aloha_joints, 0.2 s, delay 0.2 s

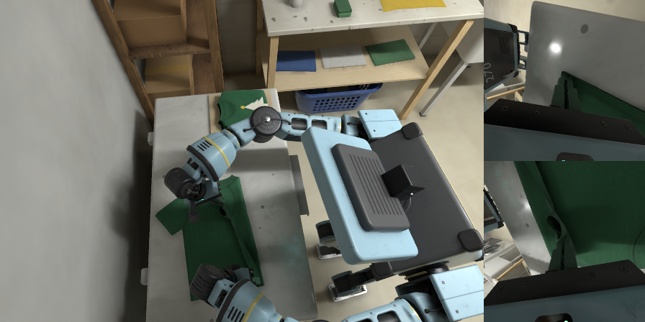R joints 139 17 -109 52 -55 110 -55, 583 -184 903, -46 1 -89, 89 -1 -46, 2. L joints 133 11 -102 58 130 -112 -41, 521 89 881, -62 1 -79, 79 -1 -62, 4. Torso joints 287. Base. Camera 565 239 1940, -8 -47 -88, -98 20 -3
[2.314, 0.188, -1.781, 1.004, 2.273, -1.958, -0.710, 0.03, 2.421, 0.302, -1.898, 0.907, -0.964, 1.918, -0.961, 0.02, 0.287, 0.000, 0.000, 0.000]

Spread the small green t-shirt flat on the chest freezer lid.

[2.290, 0.171, -1.782, 0.962, 2.275, -1.979, -0.728, 0.01, 2.368, 0.278, -1.904, 0.855, -0.979, 1.912, -0.993, 0.01, 0.287, 0.000, 0.000, 0.000]
